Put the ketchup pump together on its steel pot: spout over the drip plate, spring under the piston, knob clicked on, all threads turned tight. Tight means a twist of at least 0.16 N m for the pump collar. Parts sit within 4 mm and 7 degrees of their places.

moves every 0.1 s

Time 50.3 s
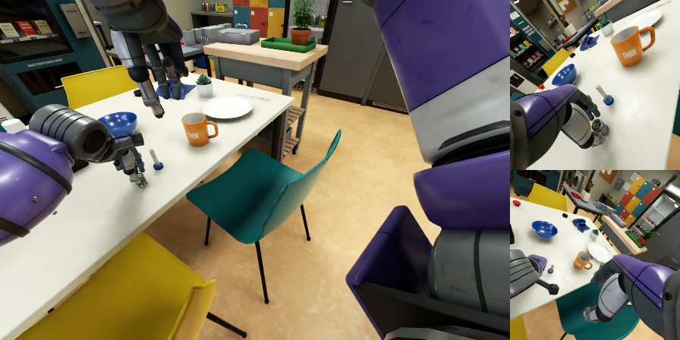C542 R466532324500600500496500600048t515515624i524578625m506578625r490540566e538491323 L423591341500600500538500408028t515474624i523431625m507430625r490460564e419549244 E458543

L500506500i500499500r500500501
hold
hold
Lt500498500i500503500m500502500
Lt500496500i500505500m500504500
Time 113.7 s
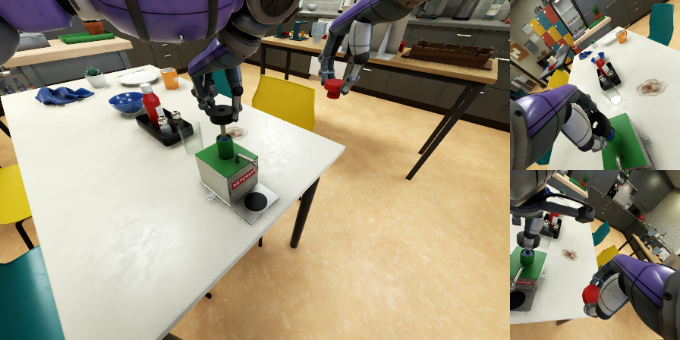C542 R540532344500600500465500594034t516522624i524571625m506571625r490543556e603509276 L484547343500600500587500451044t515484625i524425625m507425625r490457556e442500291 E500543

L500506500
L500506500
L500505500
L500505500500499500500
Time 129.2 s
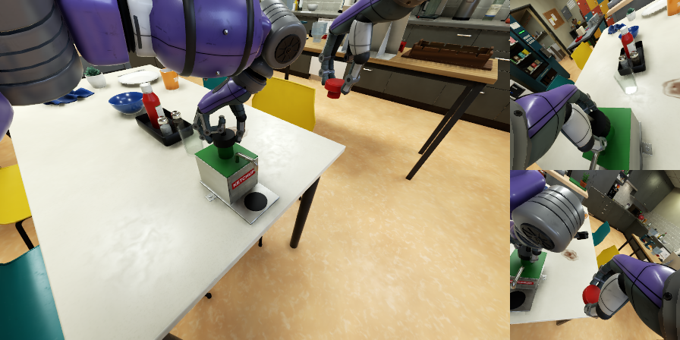C542 R540532344500600500465500594034t515522624i523570625m507571625r490543556e603508276 L484562343500600500600500492046t515483624i524422626m506422625r490460566e452505294 E500543

L500500499500505500500t502478496i499511498m500512498
L500500500500525500500i499511498m500510498r500500497
L500500500500546500500t501479496i499512498m500511498r500500497
L500499500500555500500e455487488
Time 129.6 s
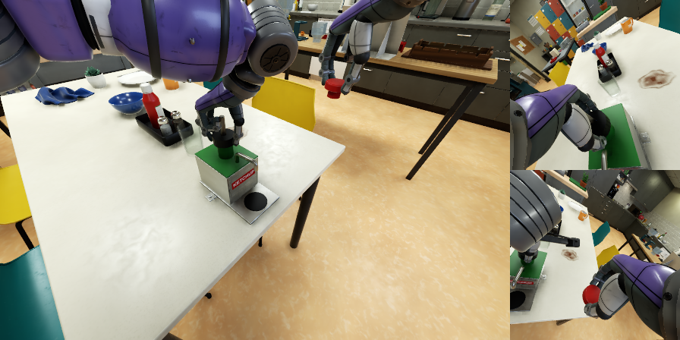C542 R540532344500600500465500594034t515522624i523570625m507571625r490543556e603509276 L484562343500600500585500448044t515482624i523423625m506424625r490460561e444503293 E500543

L500500500500555500500r500500497
L500500500500555500500e451499485
L500500500500555499500r500499497
L500500500500555499500e453510482
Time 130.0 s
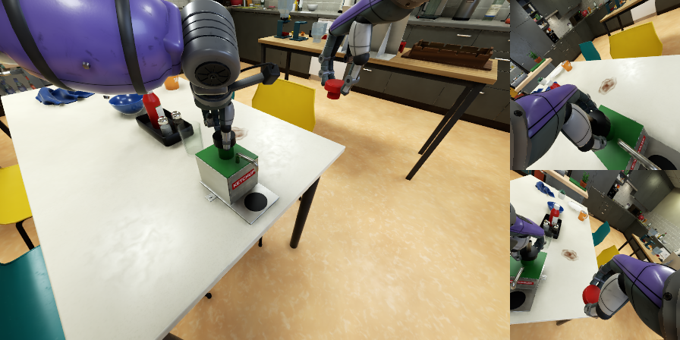C542 R540532344500600500465500594034t515522624i523570625m507571625r490543556e603509276 L484563343500600500520500402044t515483624i523423625m506424625r490459558e424502287 E500543

L500500500500556500500
L500500500500551500500r500499498
L500500501500547500500
L500500501500547499500
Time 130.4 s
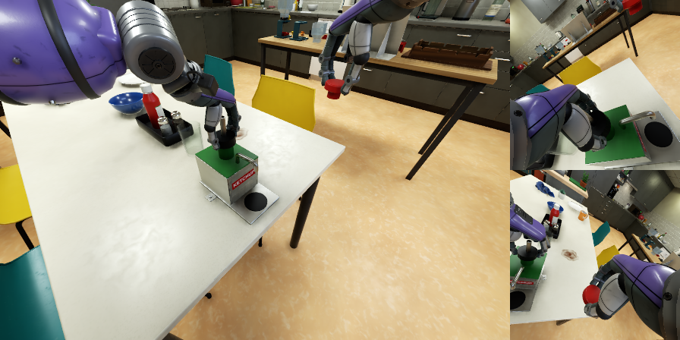C542 R540532344500600500465500594034t515522624i523570625m507571625r490543556e603509276 L484563343499600500448500415044t515483624i523423625m506424625r490458556e410509281 E500543

L500500500500546500500
L500500500500543500500
L501500500500535500500
L501500500500529500500
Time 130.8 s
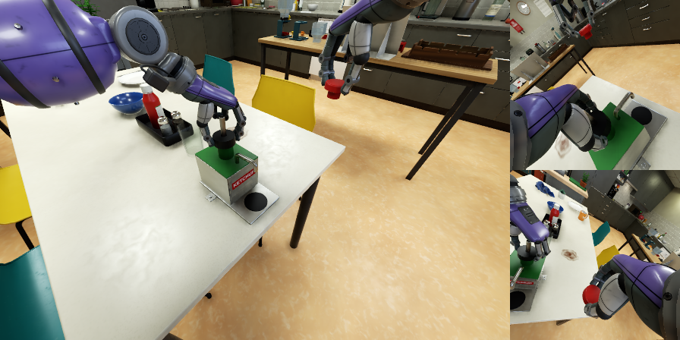C542 R540532344500600500465500594034t515522624i523570625m507571625r490543556e603509276 L484563343500600500410500457044t517483624i523423625m506425625r490458556e409518282 E500543

L501500499500525500500t498478495m500509497r500499500
L501500499500523500500
L501500499500517500500
L501500499500512500500t495478495m501508498
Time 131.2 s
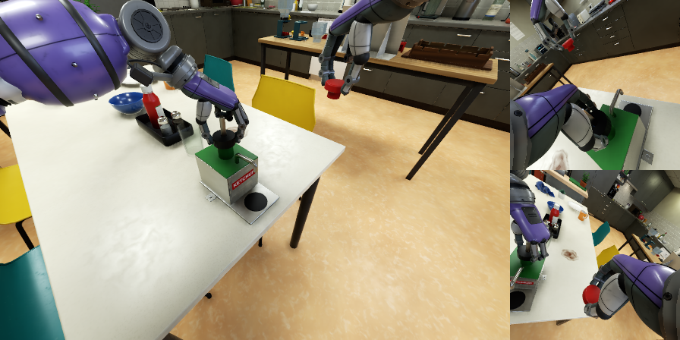C542 R540532344500600500465500594034t515522624i523570625m507571625r490543556e603509276 L484563343500600500401500483043t519483624i523423625m505425625r490457556e413522286 E500543

L501500499500509500500
L500500500500498500500
Lt492478495i501511498
hold
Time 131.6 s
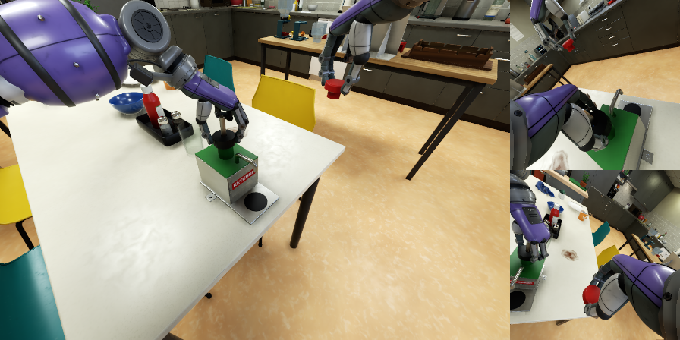C542 R540532344500600500465500594034t515522624i523570625m507571625r490543556e603509276 L484563343501600500402500482043t518483624i524423625m506425625r490457556e413523286 E500543

hold
hold
Ri500492499 Lt494484497i500508499m501506498
Lt498496500i500502500m500502500
L500500499500500500500t500501500i500499500m500499500
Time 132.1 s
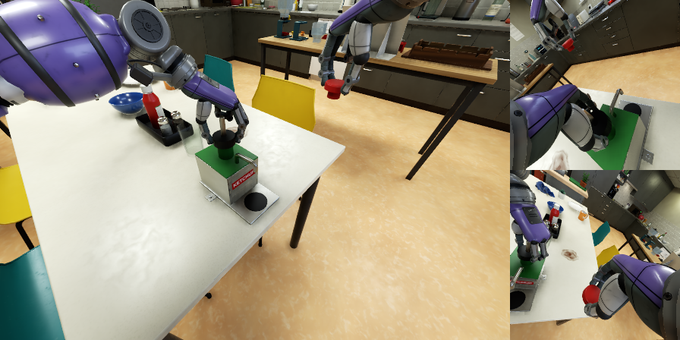C542 R540532344500600500465500594034t515522624i524570626m507571625r490543556e603509276 L484563344500600500402500482044t518484624i524423625m506425625r490457556e413523286 E500543

R500498500 L500498499t500501500i500499500m500499500
R499491500 L500492499t500501500i500498500m500498500
R495485500 L500483500t500502500i500498500m500498500
R478488499 L499471500500499500500t500506500i500494500m500493500r500501502
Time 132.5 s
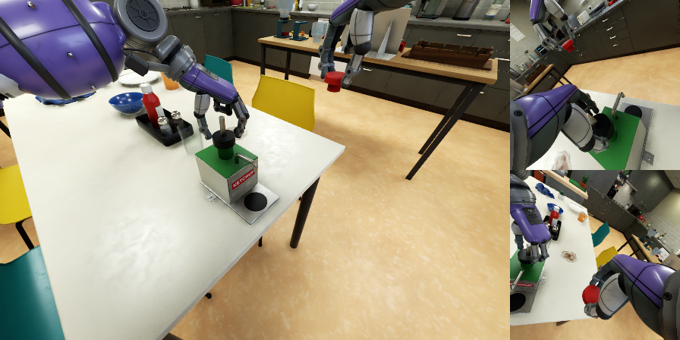C542 R538528344500600500465500594034t515522624i524570626m507571625r490543556e602507277 L484558343500600500402500482050t518486625i524420625m506422625r490457556e413521286 E500543

R461496499 L497462499500496500500t499506500i500495500r500501505e501480498
R450503500 L489459498500494501500t498504500r500503506e496477492
R447506500 L481461497500492501500t498501500m501498500r500502506e492480490
R446508500 L475473497500488500500r500501505e484489486
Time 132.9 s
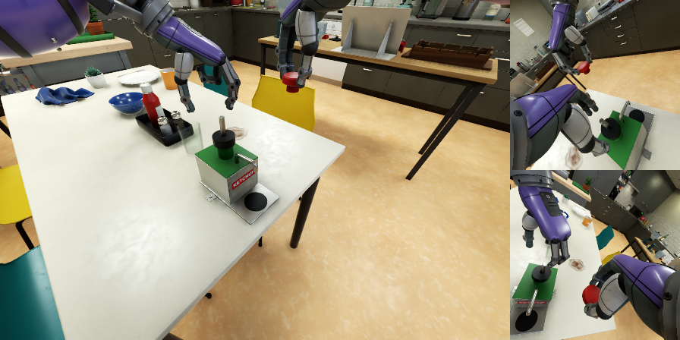C542 R517529344500600500465500594034t515522624i524570626m507571625r490543556e590503284 L478541342500600500404500472060t516491625i524416625m506416625r490460563e412513283 E500543

R446509499 L471487496500484500500e477494481
R445509499 L465497495500482500500e473499478
R445509499 L461503494500482500500r500500501e470502473
R451511500 L459508495500483500500e472504473
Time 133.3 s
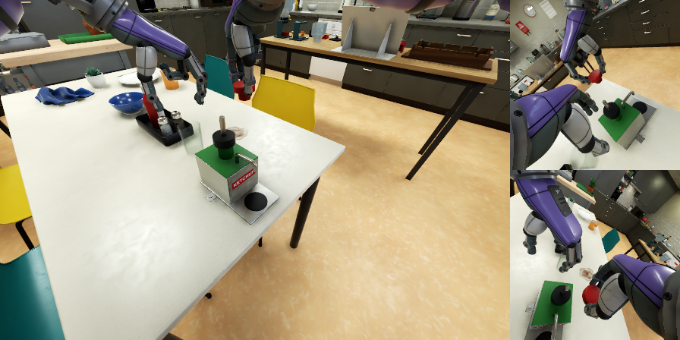C542 R496533343500600500465500594034t515522624i524570626m507571625r490543556e573501291 L465540340500600500413500451060t516491625i524416625m507416625r490460566e401512274 E500543

R457514500 L457509495500482500500
R474516500 L456511494500482500500
R489516500 L456511493500482500500
R498510500 L460510494500484500500
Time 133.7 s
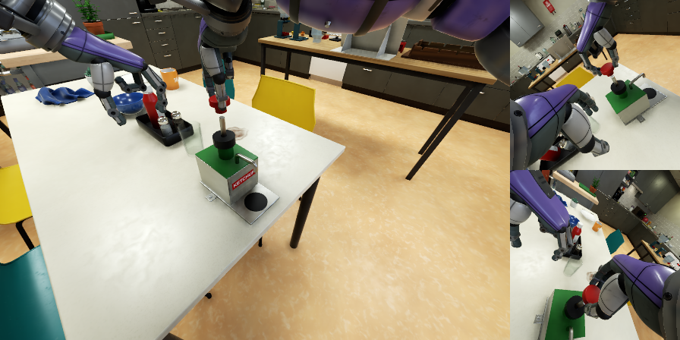C542 R484540343500600500465500594034t515522624i524570626m507571625r490543556e563503294 L444545337500600501432501427060t516491625i524416625m507416625r490460566e390516262 E500543

R500504500 L466508495500486500500
L474506497500489500500
Rt502518496i498492498m499492498 L483504498500493501500
L492502499
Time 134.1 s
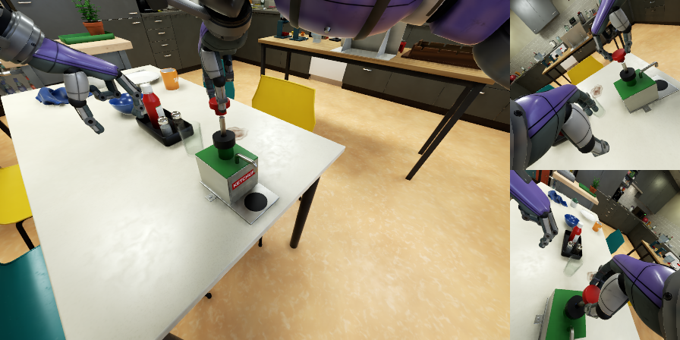C542 R484540343500600500465500594034t515522624i524570626m506571625r490543556e563504294 L434547336500600501442501418060t516491625i524416625m507416625r490460566e385519254 E500543

hold
hold
hold
R500501500
R501503499
